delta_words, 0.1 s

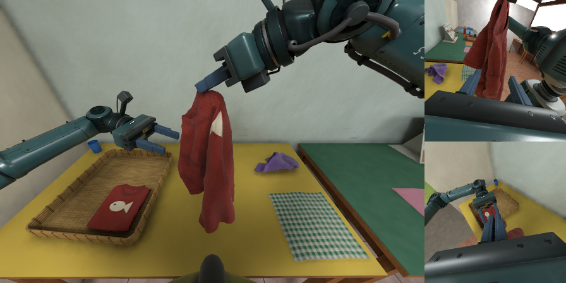R -16 73 295, -74 52 43, 50 -1 87, 3. L -117 220 313, 94 17 -30, -30 -1 -95, 60. Base. Head 0 35. Camera 610, 0 57 82, 100 0 0

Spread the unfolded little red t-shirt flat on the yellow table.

R right 0 tipaway 0 close 3 L right 5 down 1 near 2 tipaway 0 B500500500 E500500
